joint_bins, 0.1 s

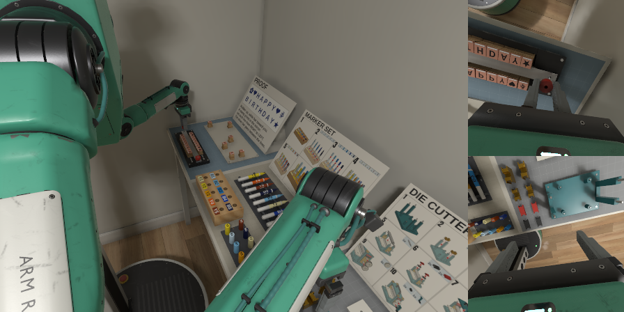R joints -3 60 -6 122 60 -98 31, 405 -423 267, 0 0 -100, 0 -100 0, 110. L joints -3 13 40 90 12 -96 151, 355 582 57, 0 0 -100, -16 99 0, 24. Torso joints 880. Base. Camera 187 -626 740, 28 76 -59, 94 -34 1

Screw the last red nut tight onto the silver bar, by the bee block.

128 128 128 128 128 128 128 255 129 128 129 127 128 128 129 0 128 128 128 128
